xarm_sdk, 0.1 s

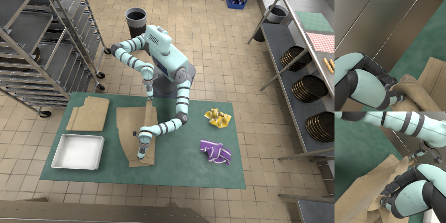R 392 201 224, -1 0 -100, 59 80 0, 0, tips 14 38 101, 18 49 106, 3 44 104. L 672 463 128, 0 1 -100, -79 -61 0, 0, tips 13 -28 105, 18 -41 105, 4 -40 105. Base. Camera 701 651 1147, -32 -29 -90, -76 64 7
right.set_servo_cartesian([392.4, 201.3, 223.8, -179.8, -0.3, 143.5])
right.set_gripper_position(0)
right.move_thumb(14.4, 38.5, 101.5)
right.move_index(18.4, 48.6, 105.5)
right.move_middle(3.0, 44.5, 104.5)
left.set_servo_cartesian([671.8, 463.3, 127.9, -179.8, 0.4, -52.1])
left.set_gripper_position(1)
left.move_thumb(13.0, -27.8, 104.5)
left.move_index(18.2, -40.8, 105.1)
left.move_middle(3.7, -40.2, 105.2)
base.move(0.0, 0.0, 0.0)

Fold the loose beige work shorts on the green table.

right.set_servo_cartesian([391.2, 201.0, 224.5, -179.8, -0.2, 143.4])
right.move_thumb(16.7, 61.5, 88.1)
right.move_index(16.5, 27.1, 94.9)
right.move_middle(4.0, 35.3, 99.1)
left.set_servo_cartesian([671.2, 463.6, 128.8, -179.7, 0.3, -52.1])
left.set_gripper_position(0)
left.move_thumb(17.1, -62.6, 86.5)
left.move_index(14.3, -18.7, 92.1)
left.move_middle(4.4, -28.8, 98.2)
base.move(21.4, -17.2, -0.1)
